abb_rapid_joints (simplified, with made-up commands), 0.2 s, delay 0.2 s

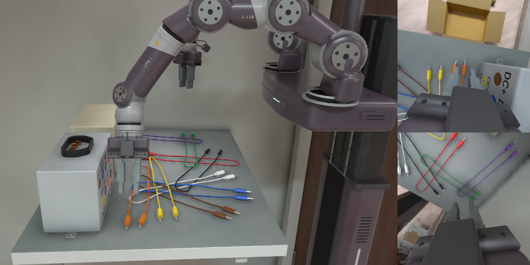R joints 23 18 18 115 6 27 -74, 375 -312 235, 3 4 -100, 72 -70 0, 25. L joints -6 57 22 65 -32 42 120, 542 215 96, 0 36 -93, 100 -3 -1, 25. Torso joints 861. Base. Camera 465 989 524, -10 -93 -34, -99 10 4
T_ROB_R: MoveAbsJ [23.3,18.4,18.4,115.1,6.0,27.2,-74.4], v10, fine, tool0;
T_ROB_R: g_MoveTo 24.9;
T_ROB_L: MoveAbsJ [-6.4,57.3,22.0,65.1,-32.3,42.5,120.1], v10, fine, tool0;
T_ROB_L: g_MoveTo 24.9;
Set_torso [861.4];
Set_base [0.0,0.0,0.0];

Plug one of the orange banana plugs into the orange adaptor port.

T_ROB_R: MoveAbsJ [23.3,18.4,18.4,115.1,6.1,27.3,-74.4], v10, fine, tool0;
T_ROB_L: MoveAbsJ [-6.8,66.4,20.3,57.5,-31.9,42.3,120.9], v200, fine, tool0;
Set_base [0.1,0.0,0.0];
